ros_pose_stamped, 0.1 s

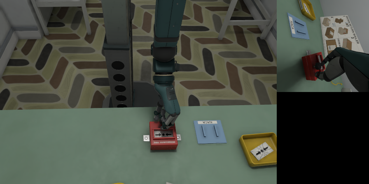R 80 -506 67, -32 -23 -92, 49 -87 5, 14, tips 16 27 125, 15 67 125, 6 44 70. Base. Camera 15 -859 701, -1 60 -80, 100 3 1
pose: {position: {x: 0.0796, y: -0.5064, z: 0.0667}, orientation: {x: 0.949, y: 0.243, z: -0.189, w: 0.073}}
gripper: {position: 0.0136}
thumb: {thumb_x: 0.0157, thumb_y: 0.0267, thumb_z: 0.1247}
index: {index_x: 0.0154, index_y: 0.0672, index_z: 0.1252}
middle: {middle_x: 0.0065, middle_y: 0.0436, middle_z: 0.0702}
base: {forward: 0.0000, left: 0.0000, turn_left: 0.000}

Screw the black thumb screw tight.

pose: {position: {x: 0.0691, y: -0.5084, z: 0.0689}, orientation: {x: 0.976, y: 0.168, z: -0.131, w: 0.050}}
thumb: {thumb_x: 0.0154, thumb_y: 0.0261, thumb_z: 0.1247}
index: {index_x: 0.0153, index_y: 0.0671, index_z: 0.1252}
middle: {middle_x: 0.0065, middle_y: 0.0437, middle_z: 0.0716}
